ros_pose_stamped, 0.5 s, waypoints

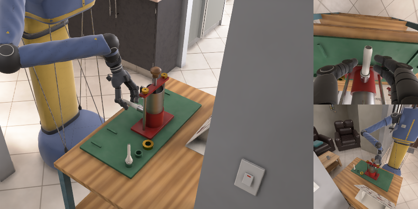R 713 -205 941, 41 2 -91, -2 100 1, 43, tips 0 -34 176, 15 32 178, -15 32 178. Base. Camera 1561 -1261 2030, -42 65 -63, 82 58 5
pose: {position: {x: 0.7131, y: -0.2048, z: 0.9413}, orientation: {x: -0.011, y: 0.978, z: 0.007, w: 0.209}}
gripper: {position: 0.0433}
thumb: {thumb_x: 0.0000, thumb_y: -0.0336, thumb_z: 0.1763}
index: {index_x: 0.0152, index_y: 0.0322, index_z: 0.1780}
middle: {middle_x: -0.0152, middle_y: 0.0322, middle_z: 0.1778}
base: {forward: 0.0000, left: 0.0000, turn_left: 0.000}

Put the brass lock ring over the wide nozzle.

pose: {position: {x: 0.7159, y: -0.2061, z: 0.9718}, orientation: {x: -0.010, y: 0.978, z: 0.006, w: 0.210}}
gripper: {position: 0.0652}
thumb: {thumb_x: 0.0000, thumb_y: -0.0449, thumb_z: 0.1763}
index: {index_x: 0.0152, index_y: 0.0432, index_z: 0.1780}
middle: {middle_x: -0.0152, middle_y: 0.0432, middle_z: 0.1778}
base: {forward: -0.0005, left: 0.0004, turn_left: 0.001}
